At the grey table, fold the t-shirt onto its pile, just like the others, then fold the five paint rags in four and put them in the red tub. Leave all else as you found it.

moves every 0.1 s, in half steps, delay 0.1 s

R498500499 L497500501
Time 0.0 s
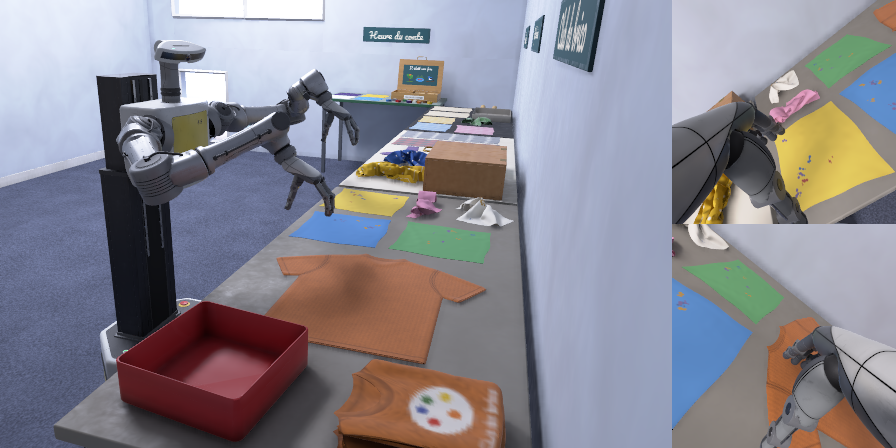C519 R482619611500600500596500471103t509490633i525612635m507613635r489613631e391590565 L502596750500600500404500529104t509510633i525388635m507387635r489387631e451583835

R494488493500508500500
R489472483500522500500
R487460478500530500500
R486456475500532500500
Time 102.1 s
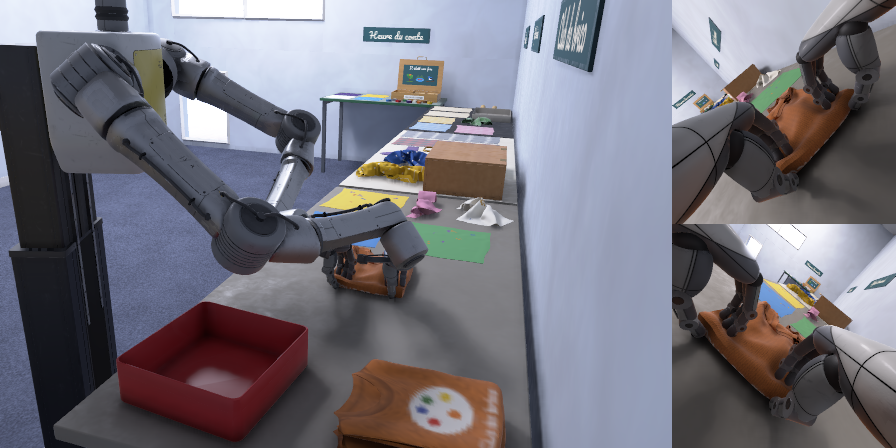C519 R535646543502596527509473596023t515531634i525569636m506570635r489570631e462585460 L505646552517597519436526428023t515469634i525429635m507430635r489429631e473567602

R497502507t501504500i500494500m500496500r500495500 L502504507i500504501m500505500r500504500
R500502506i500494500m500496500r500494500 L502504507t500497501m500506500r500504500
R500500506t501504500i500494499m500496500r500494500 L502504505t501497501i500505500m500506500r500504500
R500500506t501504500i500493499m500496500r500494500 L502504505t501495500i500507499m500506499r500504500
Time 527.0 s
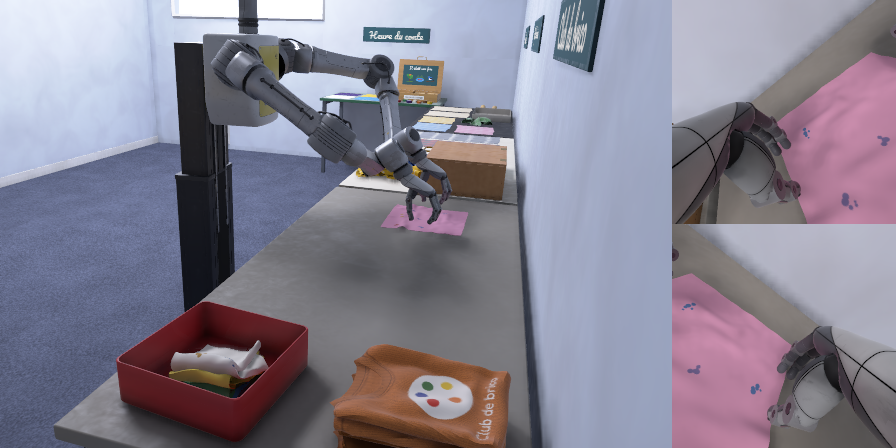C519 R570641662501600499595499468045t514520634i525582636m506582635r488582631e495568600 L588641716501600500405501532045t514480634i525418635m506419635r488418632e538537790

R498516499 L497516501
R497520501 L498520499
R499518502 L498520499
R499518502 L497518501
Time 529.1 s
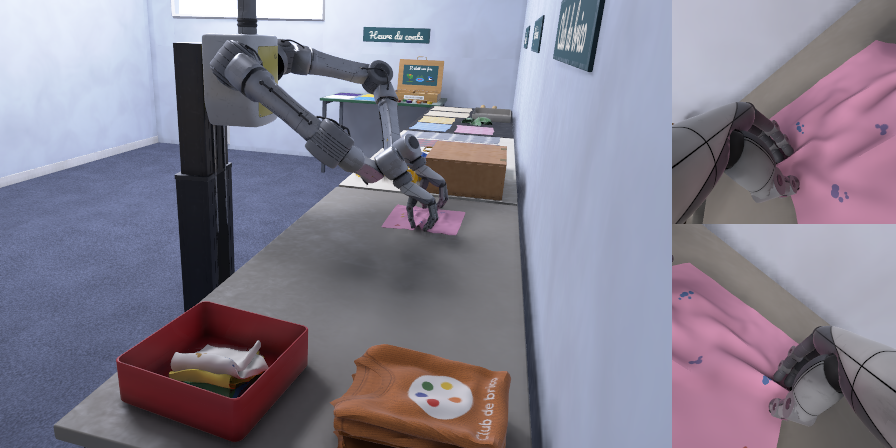C519 R570647663501600500595499468021t515529635i525566636m506568635r488569631e495573602 L588647716501600500405500532025t515473635i525431635m506432635r489434632e537542788

Rt501506500i500493499m500495500r500495500 Lt501493499i500505500m500505500r500506500
Rt501506500i500494500m500495500r500495500 Lt501494500i500505500m500505500
Rt501506500i500495500m500495500r500495500 Li500505500m500505500r500505500
Rt501506500i500494500m500495500r500495500 Lt501495500i500505500m500505500r500506500
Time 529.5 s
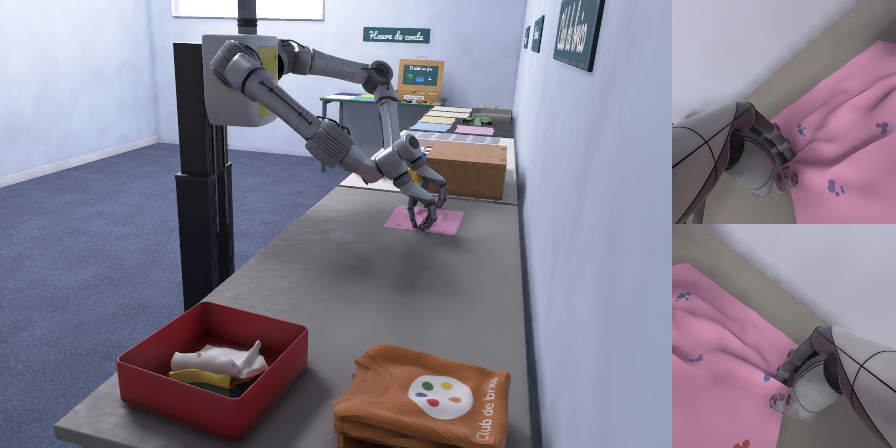C519 R570647663500600500595499468007t516535635i525557636m506561635r488561631e495573602 L588647716501600500405501532011t516466635i525438635m506439635r489442632e537542788

Rt501506500i500494499m500495500r500495500 Lt501494500i500505500m500505500r500505500
Rt501507500m500495500r500495500 Lt501494500i500505500m500505500r500505500
Rt500502499m500495500r500495500 Lt501494500i500506500m500505500
Rm500494500r500495500 Lt500497500i500506499m500506500
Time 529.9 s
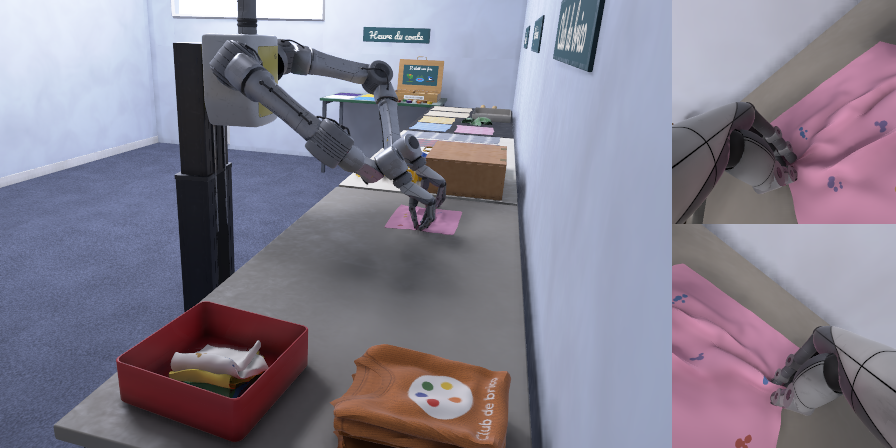C519 R570647663501600500595499468000t516538636i526554636m506556636r488556632e495573602 L588647716501600500405501532002t516462635i525443636m506444636r489448632e537542788

Rt502516495i497491497m500497498 Lt501491498i499504499m500503499
R498510499t503529490i496486494m500495496 Lt503478492i497510496m500507496
Rt505538484i494481491m499493495 Lt504466485i495516492m499510494
Rt504535484i493482491m499491495 Lt505464483i495518491m499511494
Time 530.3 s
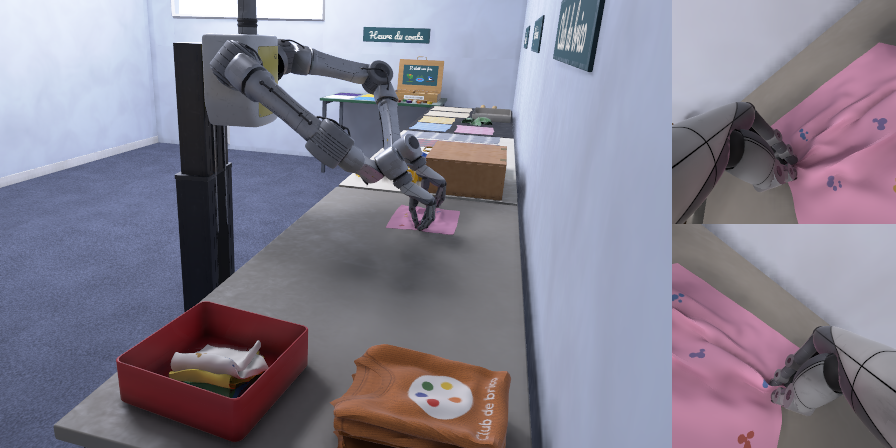C519 R570647663501600500595499468000t517542635i528552635m507555635r488552631e495573602 L588647716501600500405501532000t517459635i526447635m506446636r489449632e537542788

Rt504534484 Lt504465484
Rt504534484 Lt504467484i494517492
R499508497t504533484 Lt504467485
Rt504533484 L497510501t504467484
R501508498t504533484 L498510499t504467484
Rt504533484 Lt504467484
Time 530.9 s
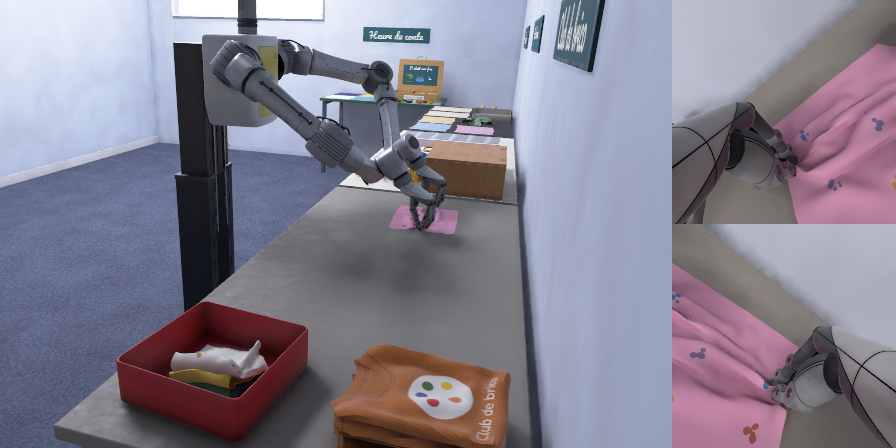C519 R571647663501600500595499468000t517543634i526553636m506555635r488552631e495573602 L588647716501600500405501532000t517458634i526446635m506447635r489449632e537542788

Rt504533484 L500510500t504467484
R501508498t504533484 Lt504467484
Rt504533484 Lt504467484
Rt504533484 Lt504467484
R501508498t504533484 L500510500t504467484
Rt504533484 Lt504467484
Rt504533484 L500510500t504467484
Rt504533484 Lt504467484
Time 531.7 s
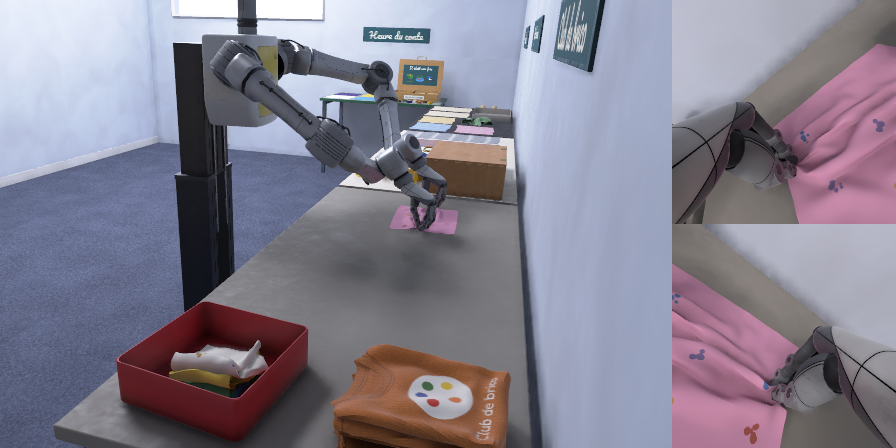C519 R571647663501600500595499468000t517543634i526553636m506555635r488552631e495573602 L589647716501600500405501532000t517458634i526446635m506447635r489449632e537542788

Rt504533484 Lt504467484
Rt504533484 Lt504467484
Rt504533484 Lt504467484
Rt504533484 Lt504467484
Rt504533484 Lt504467484
Rt504533484 Lt504467484
Rt504533484 Lt504467484
Rt504533484 Lt504467484
Rt504533484 Lt504467484
R499504497t504533484 L499506502t504467484
R499498497t504533484 L499500502t504467484
R501494498t504533484 L497494501t504467484
R498488499t504533484 L497490501t504467484i494519491
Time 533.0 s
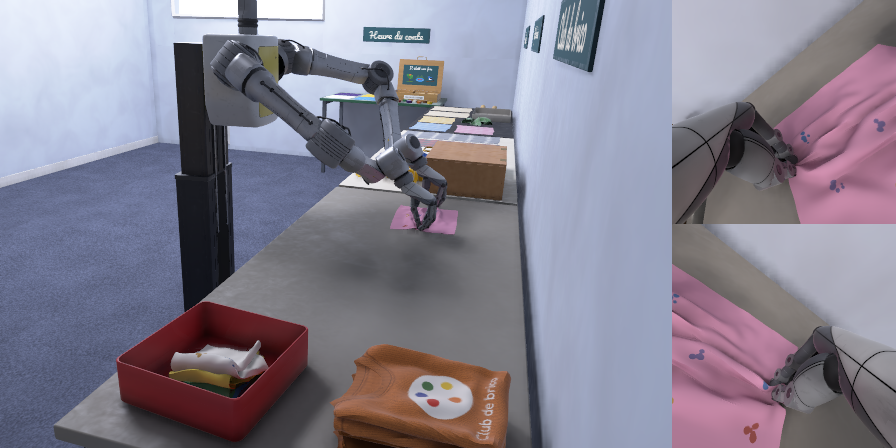C519 R571647662501600500595499468000t517543634i526553636m506555635r488552631e495572602 L589647716501600500405501532000t517457634i526446636m506447635r489449632e537542788

R496484500t504533484e506484496 L496486499t504468484
R496484500t504533484e507482498 L496484499t504468484i494519491
R498486499t504533484 L498484499t504468484
R500488500t504533484 L499486502t504468484
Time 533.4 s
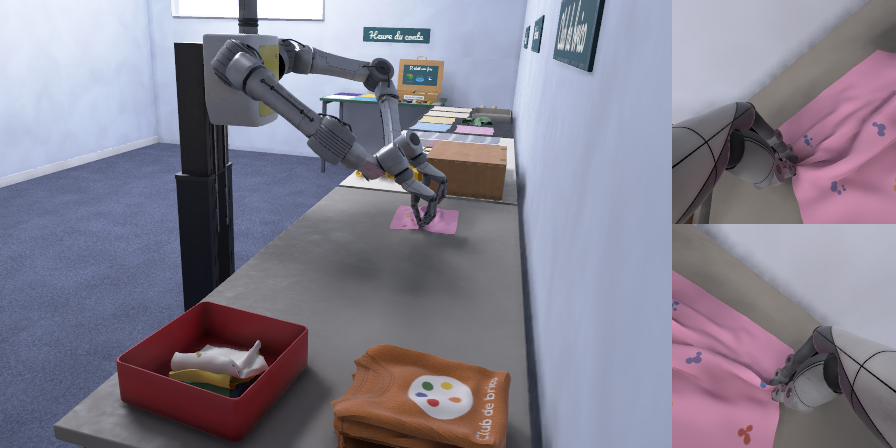C519 R571644662501600499595499468000t517543634i526553636m506555635r488552631e495570601 L589644716501600500405501532000t517457634i526446636m506447635r489449632e538540789

R499482502t504533484 L499482502t504468484
R497470501t504533484 L498472499t504468484
R498462499t504533484 L498462499t504468484e505462498
R498460499t504533484 L496458499t504468484e506458496
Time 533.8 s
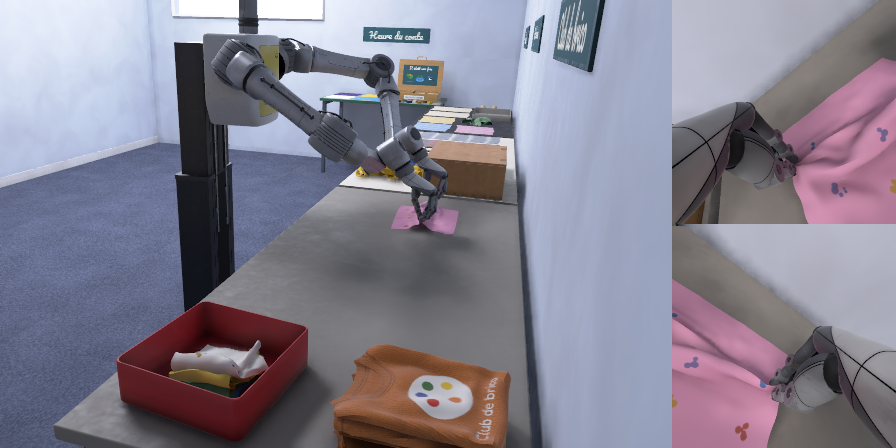C519 R571638662501600499595499468000t517543634i526553636m506555635r488552631e496568600 L589639716501600500405501532000t517457634i526446636m506447635r489449632e538536790

R498470499t504533484 L497470501t504468484
R497486501t504533484 L497488501t504468484
Rt504533484 Lt504468484
Rt504533484 Lt504468484
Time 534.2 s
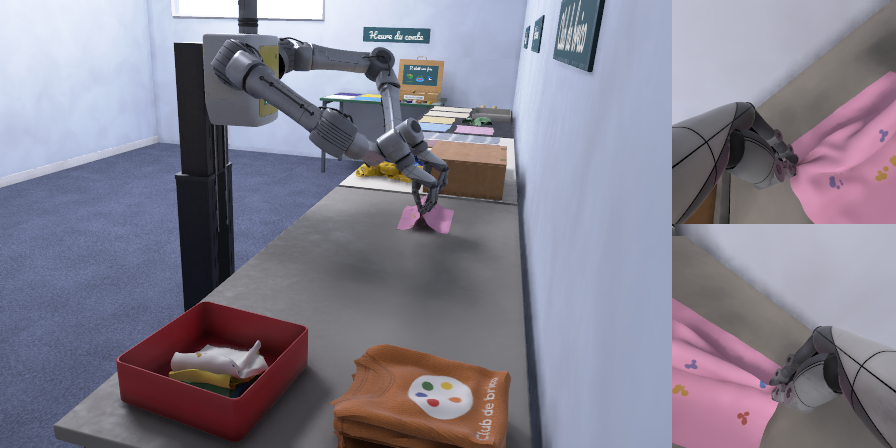C519 R571633662501600500595499468000t517543634i526553636m506555635r488552631e497565598 L589633716501600500405501532000t517457634i526446636m506447635r489449632e538530790

R498502499t504533484 Lt504468484
Rt504533484 Lt504468484
Rt504533484 Lt504468484
Rt504533484 Lt504468484
R498496499t504533484 L498496499t504468484
R498478499t504533484 L498478499t504468484
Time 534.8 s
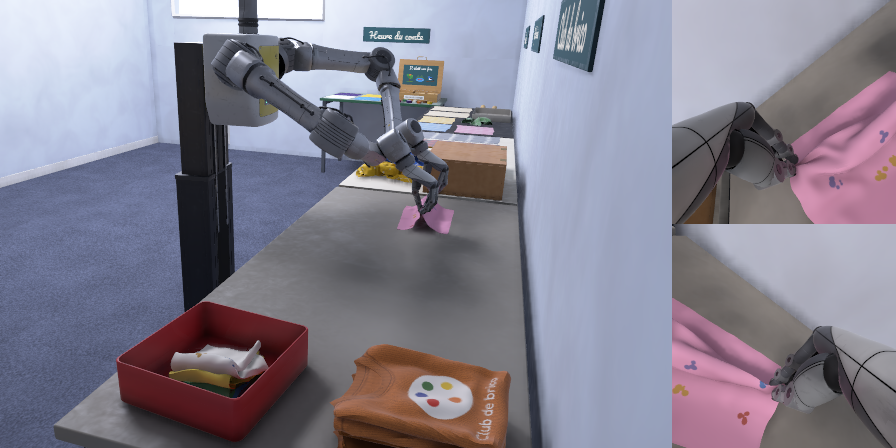C519 R571633662501600499595499468000t517543634i526553636m506555635r488552631e497565598 L589633716501600500405501532000t517457634i526446636m506447635r489449632e538530790

R497460501t504533484e509472493 L498458499t504468484
R497450501t504533484e512464492 L498450499t504468484
R497450501t504533484 L498450499t504468484
R499450502t504533484 L498452499t504468484
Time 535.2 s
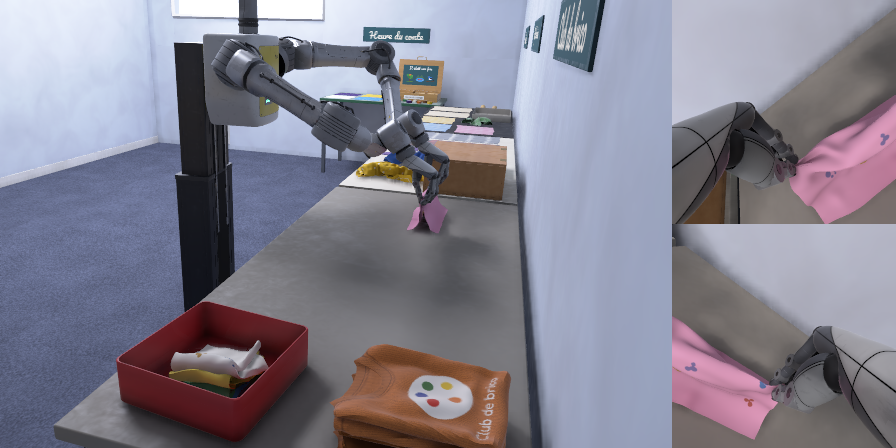C519 R571623663501600500595499468000t517543634i526553636m506555635r488552631e498559596 L589623716501600500405501532000t517457634i526446636m506447635r489449632e538522792

R497452501t504533484 L497452501t504468484e497454501
R497458507500498500500t504533484 L494458511499498502500t504468484e495458507
R497464514500496500500t504533484 L489462517500496500500t504468484e493464512
R495466519500494500500t504533484 L486466520500494500500t504468484e491464512
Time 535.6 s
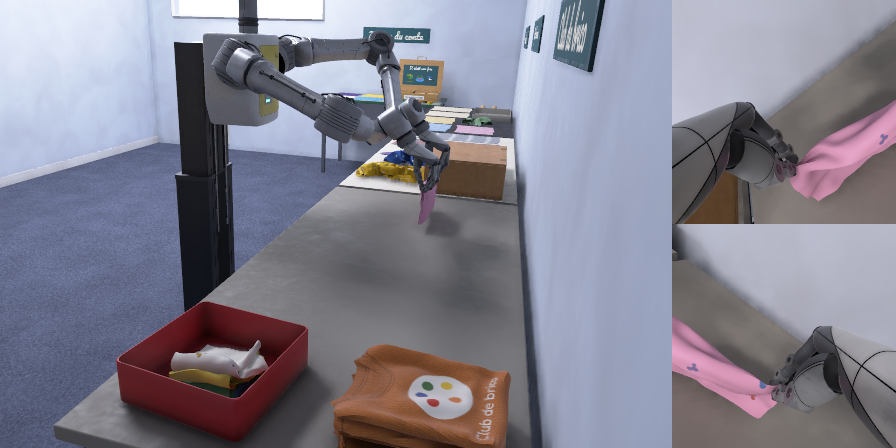C519 R571614664501600500595499469000t517543634i526553636m506555635r488552631e499554596 L588614717501600500405501531000t517457634i526446636m506447635r489449632e537514795

R497466520500494500500t504533484 L486466520500494500500t504468484e491466514
R495466518500496500500t504533484 L488468521t504468484
R494468521500496500500t504533484 L487468523502496501500t504468484
R491478529500494500500t504533484 L480478531502494501500t504468484
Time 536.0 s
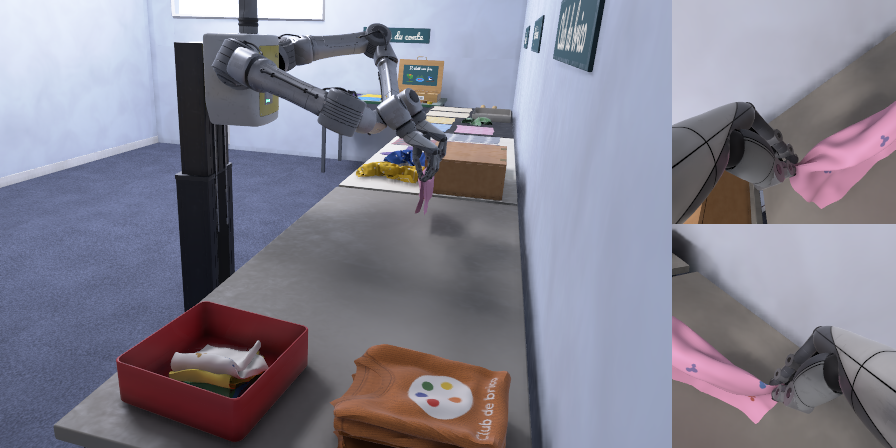C519 R571607668501600500596499472000t517543634i526553636m506555635r488552631e501551596 L586607721501600500404501528000t517457634i526446636m506447635r489449632e535509798

R489484534500494500500t504533484 L475486538500494500500t504468484
R486488537500494500500t504533484 L474490541500494500500t504468484
R485490539500492500500t504533484e516488519 L473490543500492500500t504468484
R485490539500492500500t504533484 L474490541500492500500t504468484
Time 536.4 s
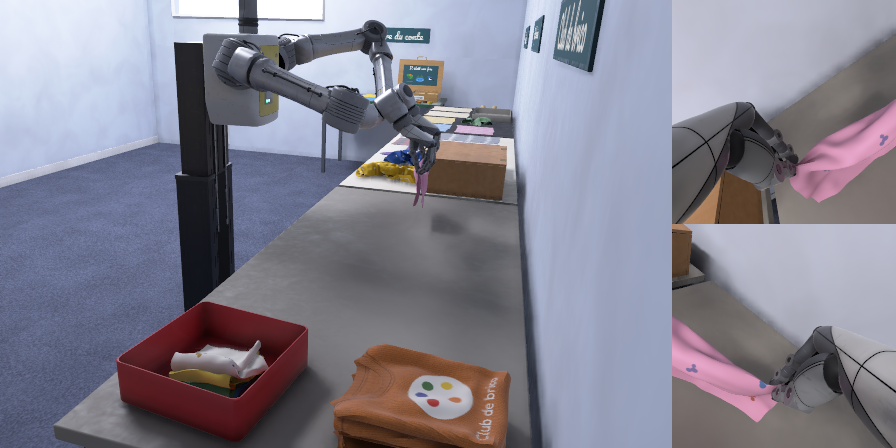C519 R568603676501600500598499478000t517543634i526553636m506555635r488552631e504549600 L580603731501600500403502522000t517457634i526446636m506448635r489449632e530505807

R486490537500494500500t504533484 L474490539501494503500t504468484e480482529
R486490537500494500500t504533484 L474490539501494503500t504468484e480478525
R487490536500494500500t504533484 L476490536500494500500t504468484
R490494520t504533484 L483496521t504468484
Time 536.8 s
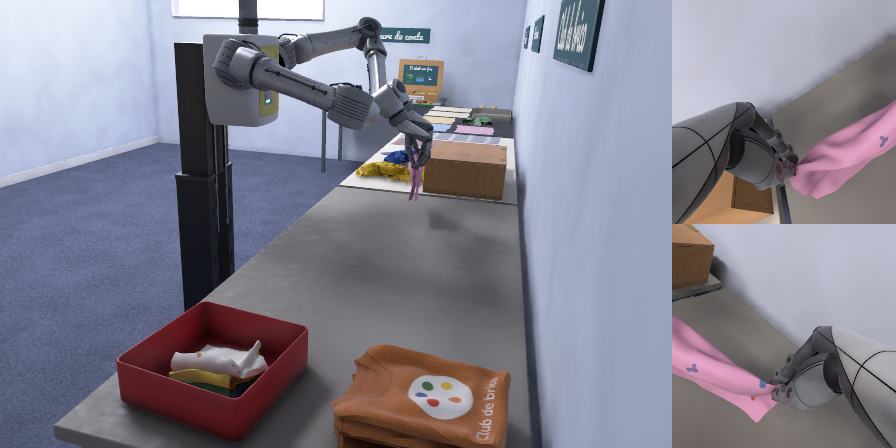C519 R565601684501600500598499482000t517543634i526553636m506555635r488552631e507549605 L575601739501600500402501518000t517457634i526446636m506448635r489449632e525502815

Rt504533484 Lt504468484
Rt504533484 L498502499t504468484
Rt504533484 Lt504468484
Rt504533484 Lt504468484
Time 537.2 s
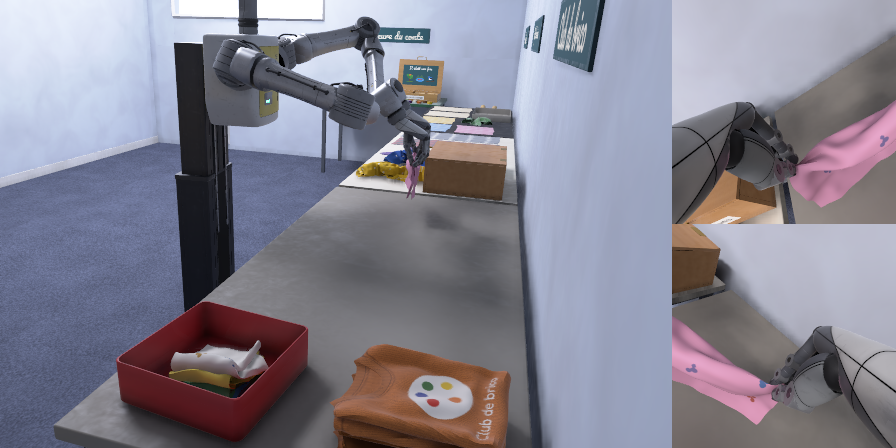C519 R565601685501600500598499483000t517543634i526554636m506555635r488552631e508549606 L575601740501600500402501517000t517457634i526446636m506448635r489449632e524502815

Rt504533484 Lt504468484
Rt504533484 Lt504468484
R496500499t504533484 Lt504468484
Rt504533484 Lt504468484
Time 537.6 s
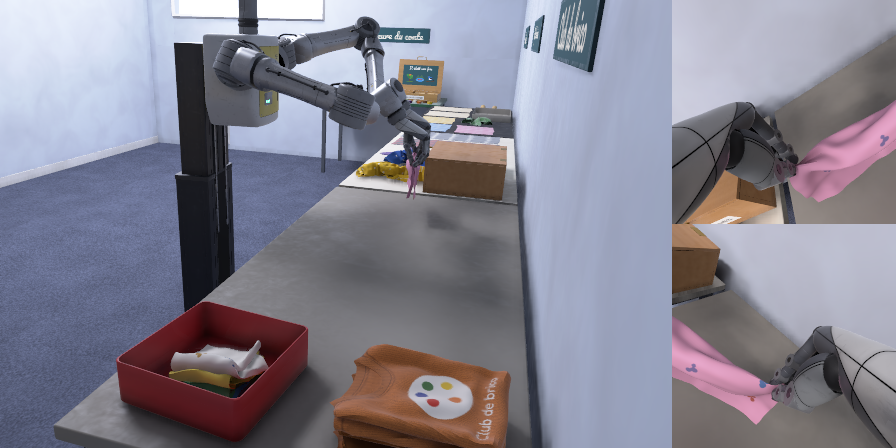C519 R565601685501600500598499483000t517543634i526554636m506555635r488552631e508549606 L575601740501600500402501517000t517457634i526446636m506448635r489449632e524502815

Rt504533484 Lt504468484
Rt504533484 Lt504468484
Rt504533484 Lt504468484
Rt504533484 Lt504468484
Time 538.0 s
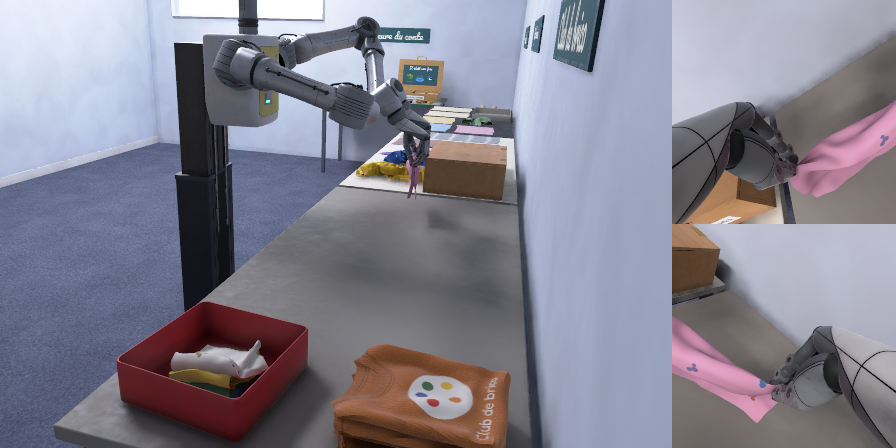C519 R565601685501600500598499483000t517543634i526554636m506555635r488552631e508549606 L575601740501600500402501517000t517457634i526446636m506448635r489449632e524502815

Rt504533484 Lt504468484
Rt504533484 Lt504468484
Rt504533484 Lt504468484
Rt504533484 Lt504468484
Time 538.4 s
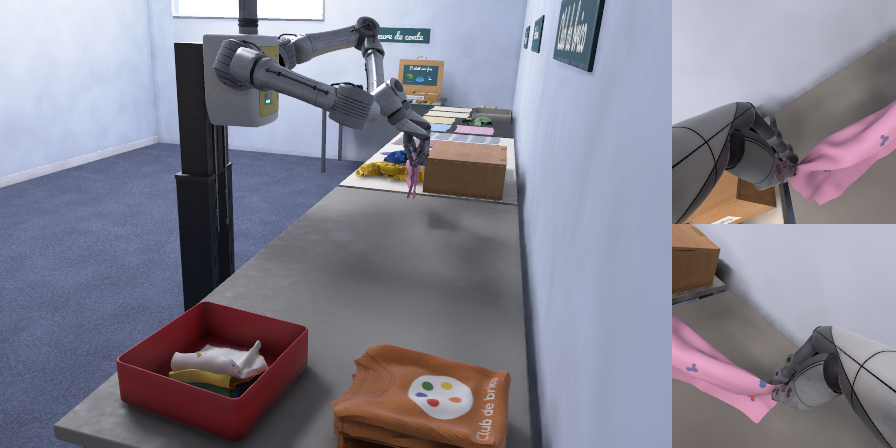C519 R565601685501600500598499483000t517543634i526554636m506555635r488552631e508549606 L575601740501600500402501517000t517457634i526446636m506448635r489449632e524502815

Rt504533484 Lt504468484
Rt504533484 Lt504468484
Rt504533484 Lt504468484
Rt504533484 Lt504468484
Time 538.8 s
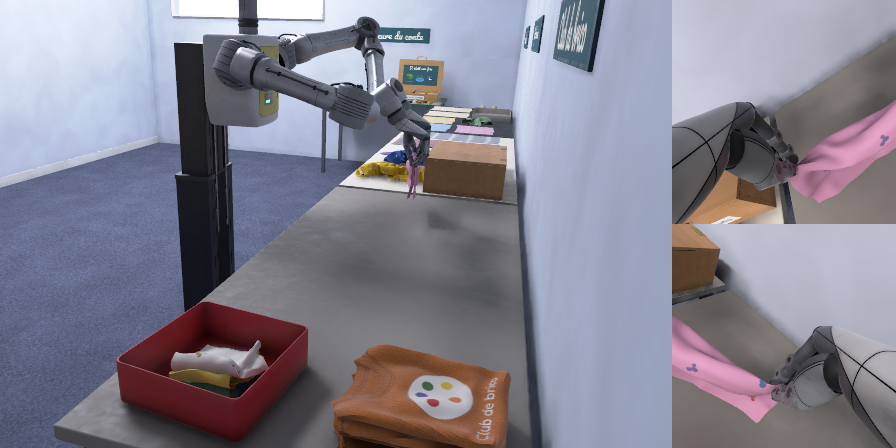C519 R565601685501600500598499483000t517543634i526554636m506555635r488552631e508549606 L575601740501600500402501517000t517457634i526446636m506448635r489449632e524502815

Rt504533484 Lt504468484
Rt504533484 Lt504468484
Rt504533484 Lt504468484
Rt504533484 Lt504468484
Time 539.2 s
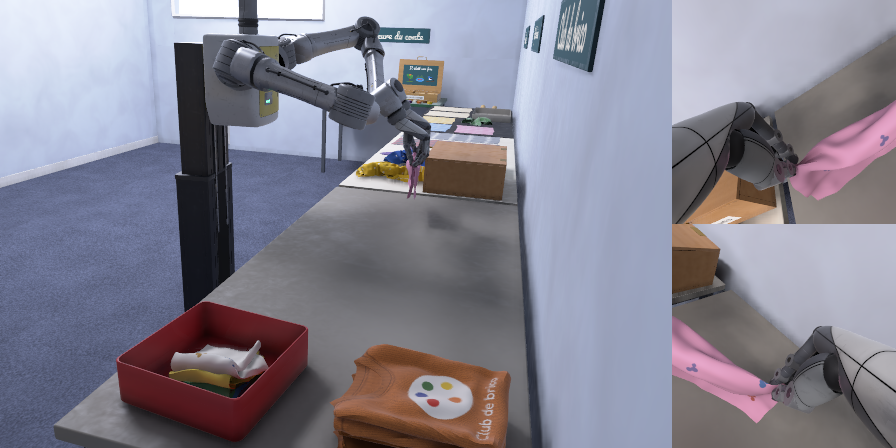C519 R565601685501600500598499483000t517543634i526554636m506555635r488552631e508549606 L575601740501600500402501517000t517457634i526446636m506448635r489449632e524502815

Rt504533484 Lt504468484
Rt504533484 Lt504468484 B499497500
Rt504533484 Lt504468484 B497491499
Rt504533484 Lt504468484 B494484498
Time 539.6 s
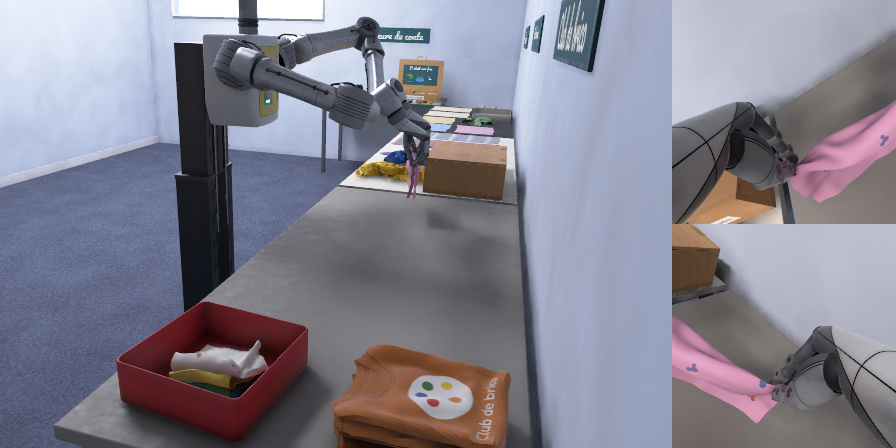C519 R564601684501600499598499483000t517543634i526554636m506555635r488552631e507549604 L574601739501600499402501517000t517457634i526446636m506448635r489449632e523502814

Rt504533484 Lt504468484 B492479497
Rt504533484 Lt504468484 B490473496
Rt504533484 Lt504468484 B488467496
Rt504533484 Lt504468484 B487462495
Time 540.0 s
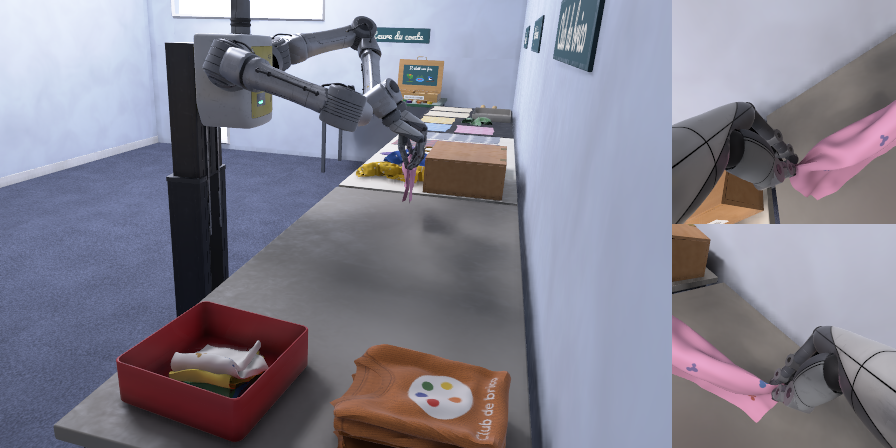C519 R559601674501600499598499482000t517543634i526554636m506555635r488552631e502548596 L569601728501600500402501518000t517457634i526446636m506448635r489449632e520502806

Rt504533484 Lt504468484 B485457494
Rt504533484 Lt504468484 B483452494
Rt504533484 Lt504468484 B481448493
Rt504533484 Lt504468484 B479444492
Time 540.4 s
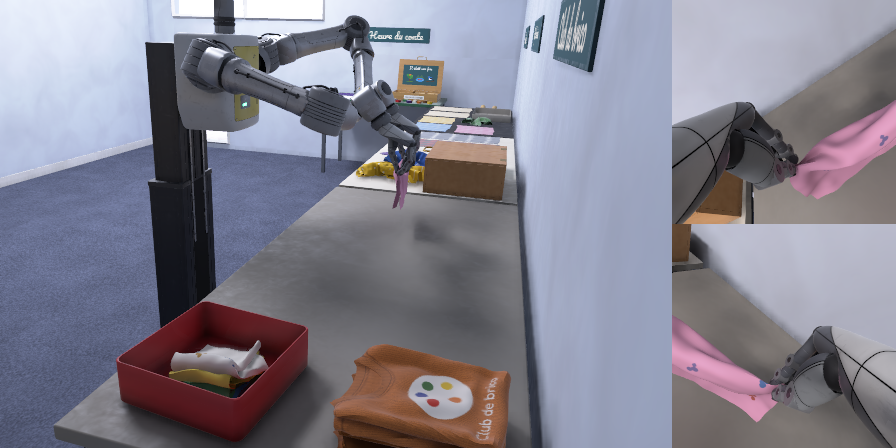C519 R548601654501600499598499480000t517543634i526554636m506555635r488552631e490549578 L560601709501600500402501520000t517457634i526446636m506448635r489449632e512502788

Rt504533484 Lt504468484 B478440492
Rt504533484 Lt504468484 B477437492
Rt504533484 Lt504468484 B476435492
Rt504533484 Lt504468484 B476433491
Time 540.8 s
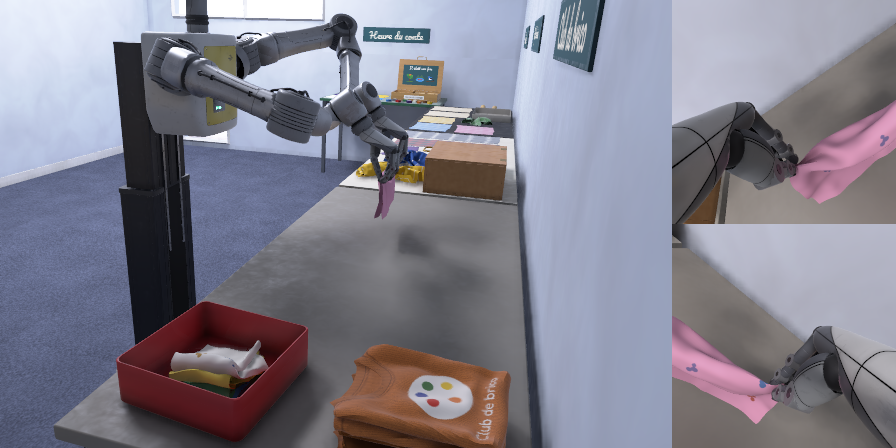C519 R533601626501600499597499478000t517543634i526554636m506555635r488552631e474549553 L545601681501600500403501522000t517457634i526446636m506448635r489449632e500502762

Rt504533484 Lt504468484 B475431491
Rt504533484 Lt504468484 B475431491
Rt504533484 Lt504468484 B475431491
Rt504533484 Lt504468484 B475430491
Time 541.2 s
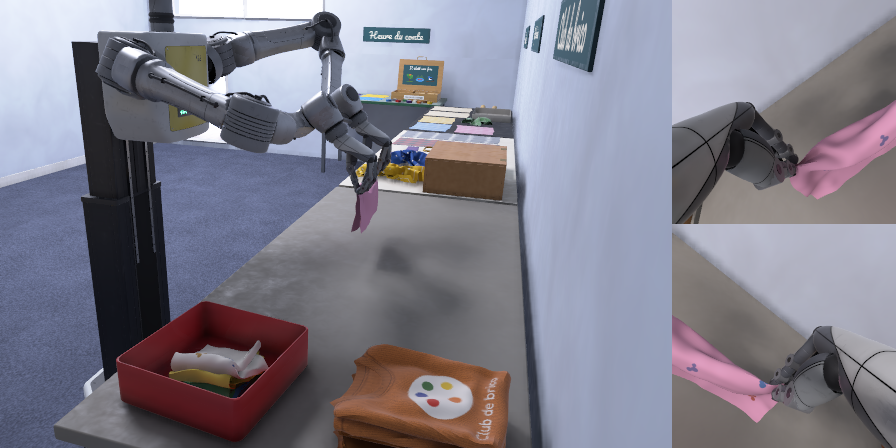C519 R512601592501600500597499475000t517543634i526554636m506555635r488552631e448549518 L526601646501600500403501525000t517457634i526446636m506447635r489449632e482502726

Rt504533484 Lt504468484 B474431491
Rt504533484 Lt504468484 B475432491
Rt504533484 Lt504468484 B476434491
Rt504533484 Lt504468484 B477437492
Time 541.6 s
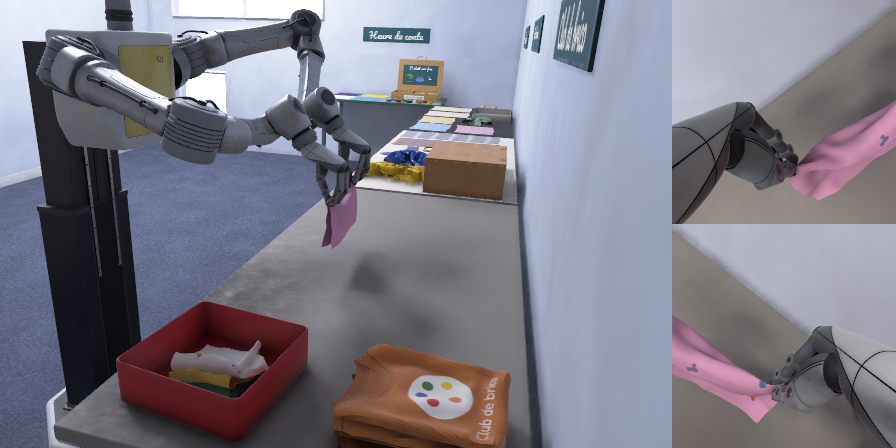C519 R493600563501600500596499472000t517543634i526554636m506555635r488552631e427549490 L508601617501600500404501528000t517457634i526446636m506447635r489449632e467502697

Rt504533484 Lt504468484 B478440492
Rt504533484 Lt504468484 B479443492
Rt504533484 Lt504468484 B481447493
Rt504533484 Lt504468484 B482451493
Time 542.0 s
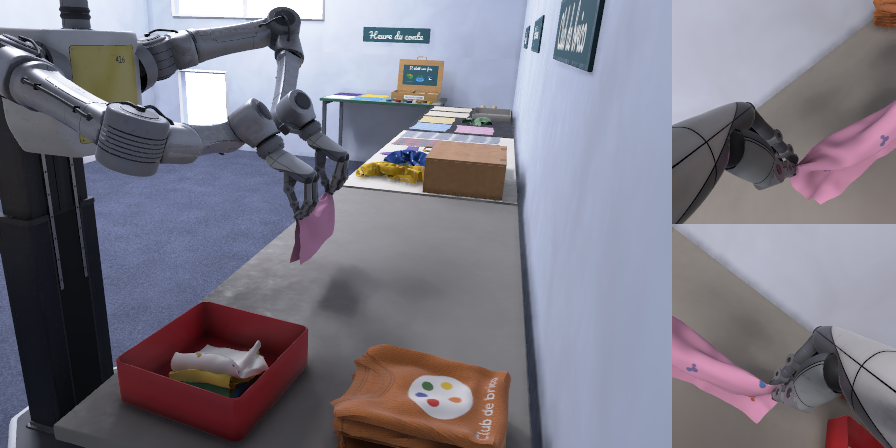C519 R476601538501600500595499470000t517543634i526554636m506555635r488552631e409549467 L493601592501600500405501530000t517457634i526446636m506447635r489449632e453502673

Rt504533484 Lt504468484 B484455494
Rt504533484 Lt504468484 B486460495
Rt504533484 Lt504468484 B488466496
Rt504533484 Lt504468484 B489472496
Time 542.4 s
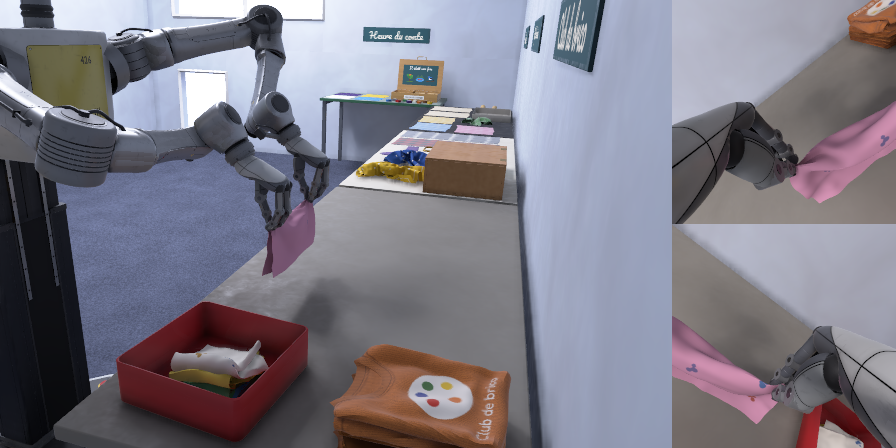C519 R464601521501600500595499468000t517543634i526554636m506555635r488552631e396549451 L482601574501600500405501532000t517457634i526446636m506447635r489449632e443502656

Rt504533484 Lt504468484 B492477497
Rt504533484 Lt504468484 B494483498
Rt504533484 Lt504468484 B496489499
Rt504533484 Lt504468484
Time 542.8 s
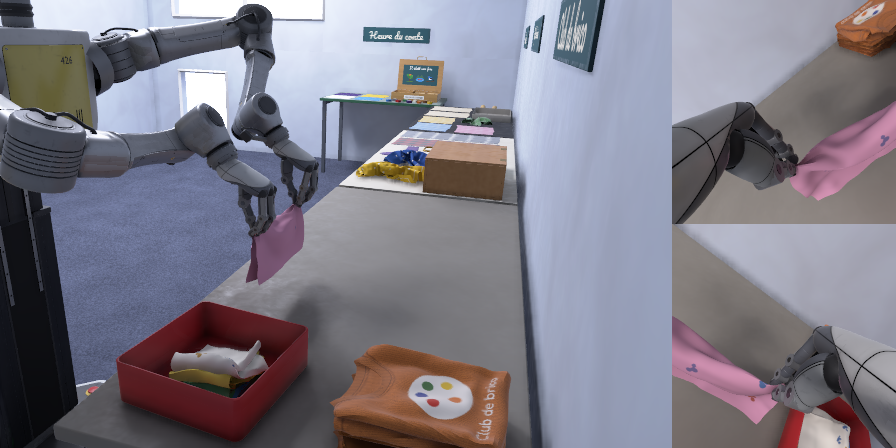C519 R459601514501600500595499468000t517543634i526554636m506555635r488552631e391549445 L477601567501600500405501532000t517457634i526446636m506447635r489449632e439502650

Rt504533484 Lt504468484
Rt504533484 Lt504468484
Rt504533484 Lt504468484
Rt504533484 Lt504468484
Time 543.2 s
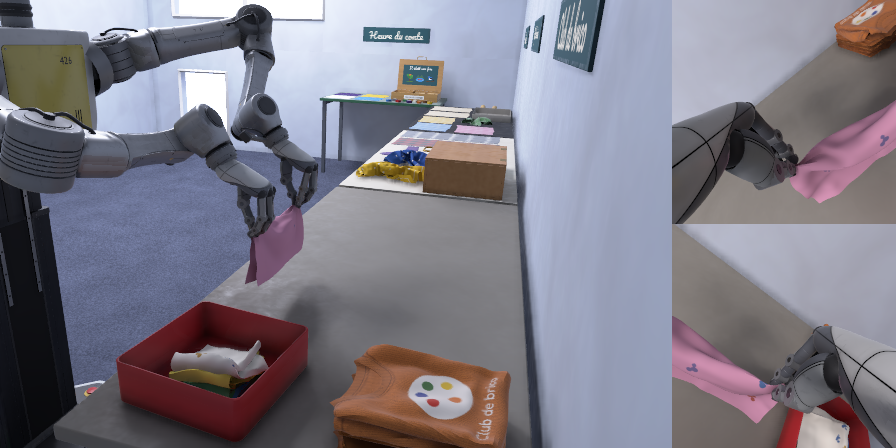C519 R459601514501600499595499468000t517543634i526554636m506555635r488552631e390549444 L477601567501600500405501532000t517457634i526446636m506447635r489449632e438502649

Rt504533484 Lt504468484
Rt504533484 Lt504468484
Rt504533484 Lt504468484
Rt504533484 Lt504468484
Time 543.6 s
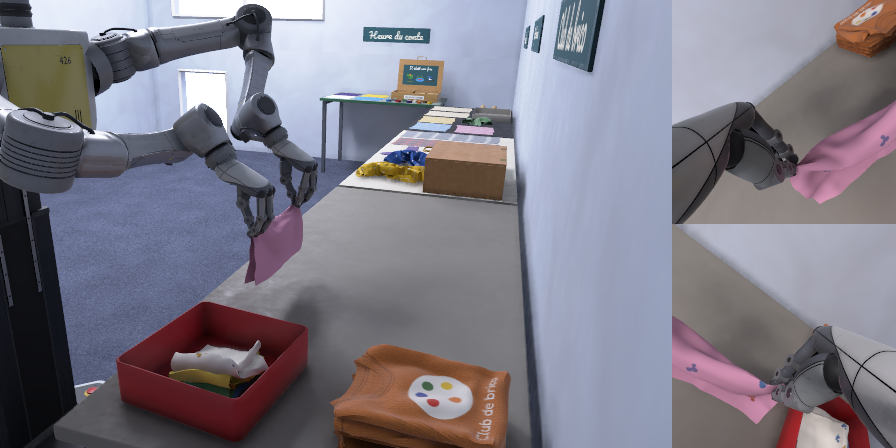C519 R459601514501600499595499468000t517543634i526554636m506555635r488552631e390549444 L477601567501600500405501532000t517457634i526446636m506447635r489449632e438502649

Rt504533484 Lt504468484
Rt504533484 Lt504468484
Rt504533484 Lt504468484
Rt504533484 Lt504468484
